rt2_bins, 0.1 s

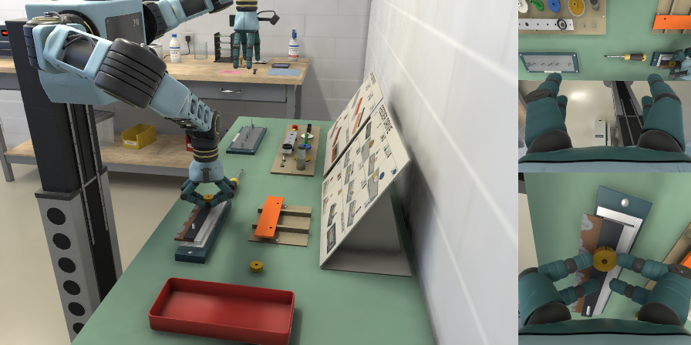R 345 -128 45, 0 -1 -100, 96 26 0, 22, tips 19 -19 109, 19 20 109, -19 14 106, -19 -14 106. L 381 199 355, 0 0 -100, 0 -100 0, 112, tips 19 66 131, 19 -66 131, -19 -66 131, -19 66 131. Base. Camera 638 -1050 577, -16 90 -41, 98 18 0

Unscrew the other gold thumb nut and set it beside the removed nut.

0 130 130 128 129 128 171 238 128 128 128 128 128 128 128 128 128 128 128 128 128 128 128 128 128 128 0 128 128 128 128 128 128 128 128 128 128 128 128 128 128 128
